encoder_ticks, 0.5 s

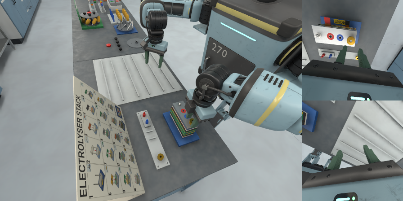R joints 99 49 -81 123 90 -96 37, 381 -198 184, 1 1 -100, 60 -80 0, 65. L joints 113 41 -101 114 94 -82 -121, 413 165 163, 1 0 -100, 24 97 0, 34. Torso joints 494. Base. Camera 713 333 619, -35 -54 -76, -88 48 6
3171,2607,1131,3447,3076,957,2467,65,3330,2513,897,3350,3118,1112,667,34,494,0,0,2048

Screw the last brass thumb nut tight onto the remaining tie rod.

3169,2607,1130,3446,3075,958,2466,65,3330,2482,884,3203,3140,1111,1055,34,495,0,0,2048
